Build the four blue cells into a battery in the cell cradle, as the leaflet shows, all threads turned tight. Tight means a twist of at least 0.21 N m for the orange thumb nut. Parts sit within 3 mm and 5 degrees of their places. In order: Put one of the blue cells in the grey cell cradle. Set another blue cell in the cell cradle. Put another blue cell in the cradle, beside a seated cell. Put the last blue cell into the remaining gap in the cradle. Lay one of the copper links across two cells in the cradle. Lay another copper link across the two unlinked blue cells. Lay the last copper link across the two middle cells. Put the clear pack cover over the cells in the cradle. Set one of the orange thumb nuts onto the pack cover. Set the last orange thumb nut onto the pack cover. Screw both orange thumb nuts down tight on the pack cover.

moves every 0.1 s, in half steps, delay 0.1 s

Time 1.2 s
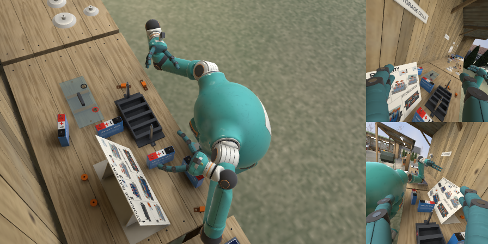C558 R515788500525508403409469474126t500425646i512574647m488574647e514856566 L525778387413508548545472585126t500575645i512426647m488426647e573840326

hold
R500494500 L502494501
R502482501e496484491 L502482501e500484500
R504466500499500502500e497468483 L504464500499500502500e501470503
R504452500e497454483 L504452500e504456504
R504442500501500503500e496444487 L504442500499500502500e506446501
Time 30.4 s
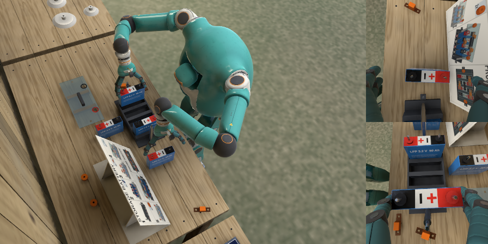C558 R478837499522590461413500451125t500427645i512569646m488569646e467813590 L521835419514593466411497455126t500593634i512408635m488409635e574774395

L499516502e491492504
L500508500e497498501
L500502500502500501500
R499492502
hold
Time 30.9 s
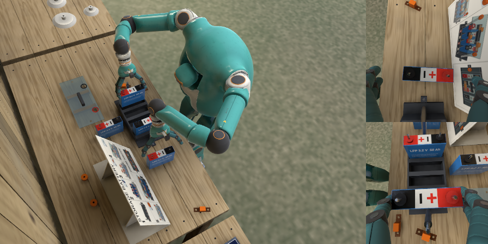C558 R479837498522590461413500451125t500427645i512569646m488569646e467814590 L520839420517592465411500455126t500593634i512408635m488409635e569773397

hold
hold
R500498500
R500502500498498499500
R501504498
R501504498499500497500
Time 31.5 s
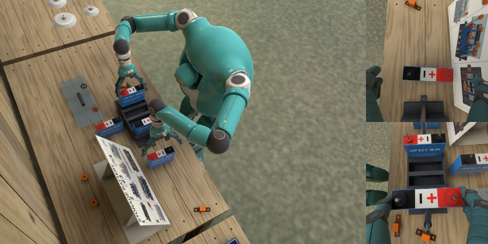C558 R479838498522589461413500451125t500427645i512569646m488569646e468814590 L520839420517592465410500455126t500593634i512408635m488409635e570773396

R501506498
R502506501
R502506501
R500506500
R500506500
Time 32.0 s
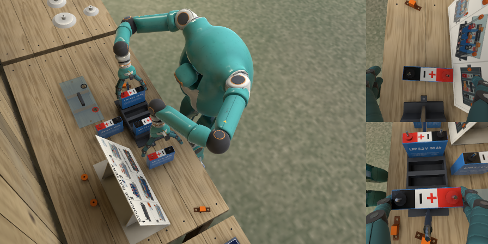C558 R479841498523589461413501451125t500427645i512569646m488569646e468816590 L520839420517592465410500455126t500593634i512408635m488409635e570773396

R499506502
R501506503
R501506503
R500506500
R500506500
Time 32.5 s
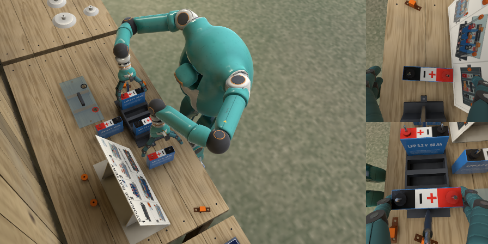C558 R479844498523589461413501451125t500427645i512569646m488569646e469817591 L520839420517592465410500455126t500593634i512408635m488409635e570773396

R500506500
R499504502
R499504502
R501506503
R502508501
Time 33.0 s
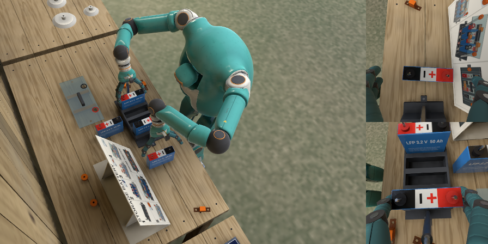C558 R479847498523589461413501451125t500427645i512569646m488569646e470819591 L520839420517592465410500455126t500593634i512408635m488409635e570773396

R500506500
hold
R499500502
hold
R501500503
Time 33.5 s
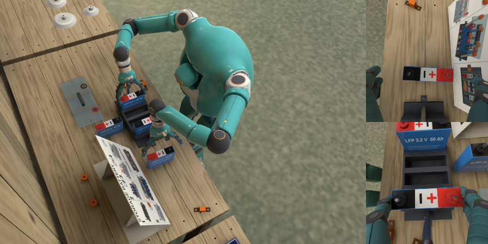C558 R479849498523589461413501451125t500427645i512569646m488569646e470820592 L520839420517592465410500455126t500593634i512408635m488409635e570773396

R502504501t500524506i500478504m500478504 Lt500498502i500504503m500504503
Rt500509503i500492502m500492502 L497510501t500490508i500512509m500512509
R501502503t500499500i500501500m500501500 L496524500t500489508i500512508m500512508
Rt500498500i500502500m500502500 L496540498t500487508i500513508m500513508
R501498503t500497500i500502501m500502501 L496548498t500487506i500514505m500514505
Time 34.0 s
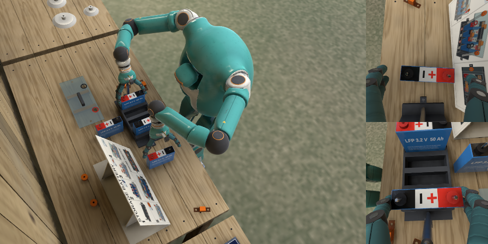C558 R479849498523589461413501451126t500425645i512571645m488572645e470820591 L519843420517592465411500455126t500584641i512418642m488418642e569774397

R499490502t500497499i500503501m500503501 L498544499t500489504i500512503m500513503
R500478500t500492495i500509497m500509497 L500534500i500510502m500510502
R500460500t500494496i500507497 L500518500t500499500i500507501m500501501
R500448500t500498499m500505498 L500508500t500498501i500509503m500509503
R500452500i500501499m500501500 Lt500485505i500517505m500519505
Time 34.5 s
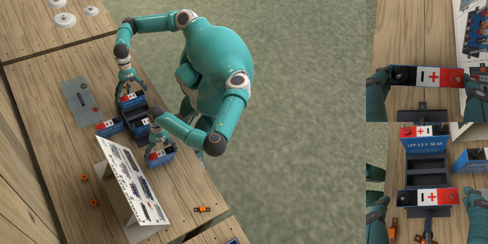C558 R479843498523589461413501451126t500417641i512580644m488581643e469817591 L519851420517592465411500455126t500575644i512430646m488428646e567780397

R500468500 Lt500472507i500525505m500528505
R501484498 Lm500525505
Rm500499500 Lt500466508i500528503m500529503
hold
R498498499 Lt500468507
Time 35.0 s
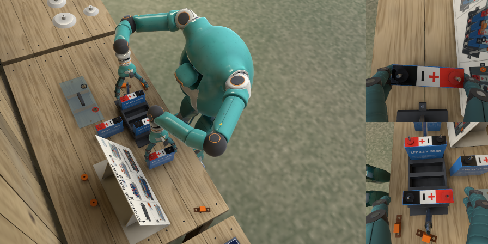C558 R479837498523589461413501451126t500419642i512580643m488580643e467814590 L519851420517592465411500455125t500574645i512432647m488432646e567780397

Lm500529503
L498504499501500498500
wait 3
L498502499
R498500499
R496500498
hold
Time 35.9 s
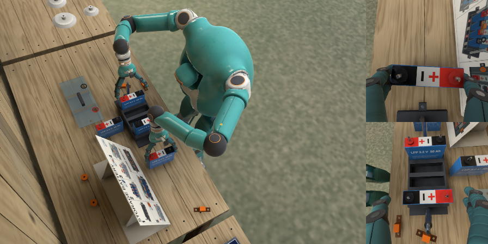C558 R479837498523589461413501451126t500419642i512580643m488580643e467814590 L519851420517592465411499455125t500574645i512432646m488431646e567780397

R499500497
hold
hold
R500488500t500509503i500493503m500492503 L499490497
R499474502t500513503i500488503m500488503 L499474497
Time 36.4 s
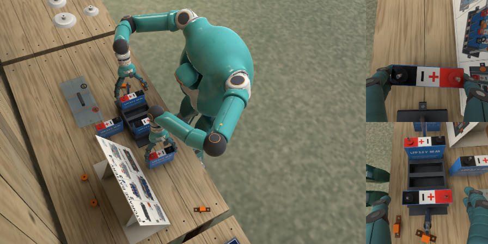C558 R479837498523589461413501451126t500419642i512580643m488580643e467813589 L519851420517592465411500455125t500574645i512432646m488431646e567780397

R497460505503510499500i500489503m500489503 L499444497
R497454514508522498500i500490502m500490502 L499414502
R494466524514536496500t500501500i500486500m500487500 L498382504e510432507
R488484530518548496500m500488500e497478510 L499370506498502499500e510410515
R486496534520554497500t500507500i500489500m500489500e498484512 L494364511498512499500e511398522
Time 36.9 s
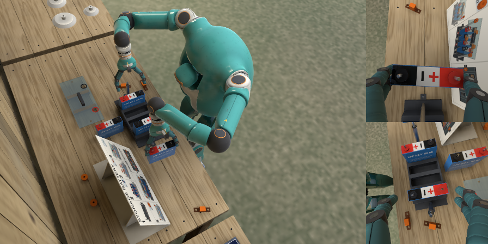C558 R477827501517591463405505469112t500431646i512561647m488561647e465807589 L519832419517592465410500456125t500574645i512432646m488432646e569771397

R487500536518558496500t500510500i500488500m500488500 L492376519500524500500e512402527
R487502536517558498500t500511500i500487500m500488500 L485408535500544500500e505430523
R488500534513558500500t500509500i500488500m500488500 L479444550500564500500e495462518
R489502533511558501500t500509500i500488500m500488500e497470521 L475478559498576499500e487486511
R486500534510560503500t500509500i500495500m500495500e500456525 L473488558499580502500e491492509
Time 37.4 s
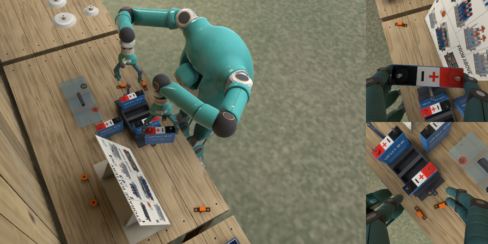C558 R473827511501596473403507523083t500444646i512544646m488545647e465802593 L515809428503592461400500493125t500574645i512432646m488432646e571751402

R486498534510560503500t500509500i500495500m500495500 L475494559500580500500e493496505
R488500534507560504500t500510500i500497500m500497500e503466520 L476496560500580500500e494500503
R488504534504560505500t500510500e503462524 L475500559500580500500e496506500
R486498534501560507500t500501500i500497500m500497500 L474492556500578500500
R490502535500560509500t500510499i500490499m500489499 L474496556500578500500
